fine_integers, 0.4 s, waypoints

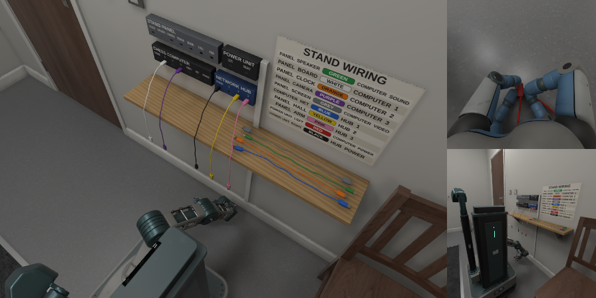R 199 -479 36, 67 27 -69, -18 -84 -51, 14, tips 0 -14 157, 21 0 124, 0 19 156, -25 0 153. Base. Camera -399 66 1693, 35 -50 -80, -82 -58 0
19933,-47917,3599,-24961,4978,-9169,1423,0,-1416,15710,2069,0,12443,0,1907,15626,-2496,0,15349,0,0,0

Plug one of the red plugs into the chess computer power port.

19656,-47890,3742,-24936,4980,-9133,2764,0,-1455,15738,2080,0,12454,0,3335,16074,-2556,0,15359,-15,1,1
